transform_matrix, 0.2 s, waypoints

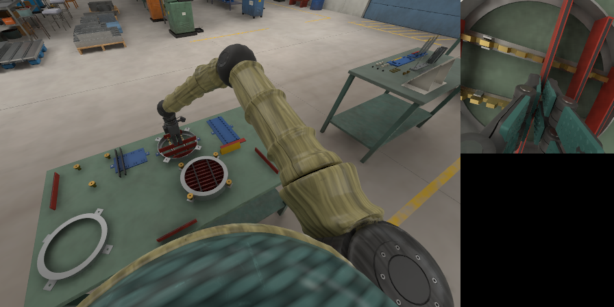R 906 -41 55, 0 0 -100, -100 -9 0, 5. Base. Camera 121 -32 777, 60 -27 -76, -41 -91 0
matrix: 0.092 -0.996 0.003 0.906 -0.996 -0.092 -0.004 -0.041 0.005 -0.002 -1.000 0.055; gripper: 0.005
base: 0.000 0.000 0.000

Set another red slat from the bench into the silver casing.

matrix: 0.092 -0.996 0.002 0.905 -0.996 -0.092 -0.004 -0.041 0.005 -0.002 -1.000 0.049; gripper: 0.000
